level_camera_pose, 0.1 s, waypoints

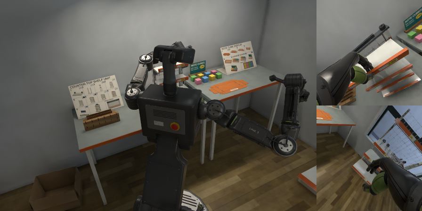R 659 648 952, 7 100 5, 78 -8 62, 42, tips 15 18 124, 24 75 125, 6 75 125, -10 40 66, -21 39 59. L 75 650 1616, -6 99 11, 39 12 -91, 6, tips 15 -36 125, 23 -57 125, 6 -57 125, -10 -43 57, -22 -42 51. Base. Camera 1798, -4 53 85, 100 7 0
R665662488507600505578492562042t500500500i500500500m500500500r500500500l500500500 L519662654494599511539512409006t500500500i500500500m500500500r500500500l500500500 B500500500

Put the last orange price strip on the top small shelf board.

R664662488507600504578492562042t500499500m500501500r500500499 L519664654496600507539508409000t501492497i499505498m500505498l501500499
